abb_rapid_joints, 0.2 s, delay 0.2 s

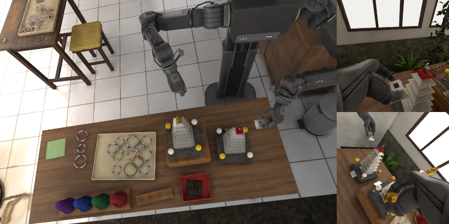R joints 126 107 -110 129 94 -71 -3, 372 -373 1172, 0 0 -100, 89 45 0, 18, tips 12 24 104, 19 54 105, 5 55 105, -9 36 47, -18 35 43. L joints 63 36 -75 117 31 -62 105, 520 -19 1097, 9 -63 -77, -99 -14 -1, 12, tips 13 -23 104, 13 -56 106, 5 -38 52, -8 -35 48, -18 -35 43. Torso joints 844. Base. Camera 892 -304 2073, -41 -13 -90, -1 99 -14
T_ROB_R: MoveAbsJ [126.2,107.1,-109.8,128.8,93.5,-71.1,-2.9], vmax, fine, tool0;
T_ROB_R: g_MoveTo 17.9;
T_ROB_R: Set_thumb [12.2,24.0,103.9];
T_ROB_R: Set_index [19.4,53.9,104.7];
T_ROB_R: Set_middle [5.1,55.2,104.8];
T_ROB_R: Set_ring [-8.9,36.1,46.6];
T_ROB_R: Set_little [-18.3,35.0,42.7];
T_ROB_L: MoveAbsJ [63.3,35.5,-74.7,116.6,31.3,-61.8,105.4], vmax, fine, tool0;
T_ROB_L: g_MoveTo 11.8;
T_ROB_L: Set_thumb [12.7,-22.8,104.2];
T_ROB_L: Set_index [12.9,-56.3,105.6];
T_ROB_L: Set_middle [5.4,-38.1,52.5];
T_ROB_L: Set_ring [-8.3,-35.4,47.9];
T_ROB_L: Set_little [-18.3,-34.9,43.1];
Set_torso [844.5];
Set_base [0.0,0.0,0.0];

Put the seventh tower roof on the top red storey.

T_ROB_R: MoveAbsJ [126.2,107.2,-109.8,128.8,93.5,-71.1,-3.0], vmax, fine, tool0;
T_ROB_R: g_MoveTo 2.9;
T_ROB_R: Set_thumb [13.5,36.0,100.7];
T_ROB_R: Set_index [18.7,49.1,102.8];
T_ROB_R: Set_middle [5.0,49.2,102.3];
T_ROB_R: Set_ring [-9.1,36.3,46.3];
T_ROB_R: Set_little [-17.8,34.5,43.1];
T_ROB_L: MoveAbsJ [74.6,23.5,-71.3,104.4,44.9,-64.5,97.1], vmax, fine, tool0;
T_ROB_L: g_MoveTo 0.0;
T_ROB_L: Set_thumb [13.8,-35.6,101.0];
T_ROB_L: Set_index [14.4,-44.2,102.1];
T_ROB_L: Set_middle [5.4,-37.4,53.2];
T_ROB_L: Set_ring [-8.4,-35.5,47.6];
T_ROB_L: Set_little [-17.7,-34.1,42.8];
Set_base [0.1,-0.2,0.0];
